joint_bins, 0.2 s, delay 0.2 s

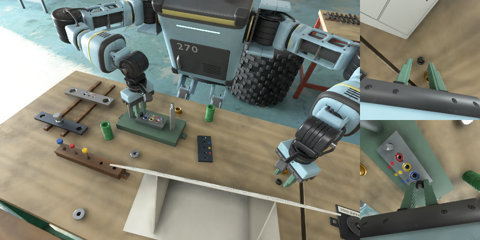R joints 118 35 -99 116 87 -82 14, 429 -126 62, 0 0 -100, 92 -38 0, 18. L joints 121 66 -107 97 90 -76 -21, 499 413 39, 0 0 -100, -79 -61 0, 35. Torso joints 404. Base. Camera 931 205 617, -67 -22 -71, -35 94 4

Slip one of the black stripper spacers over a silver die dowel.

128 128 128 128 128 128 128 69 125 128 128 129 126 131 129 80 128 128 128 128
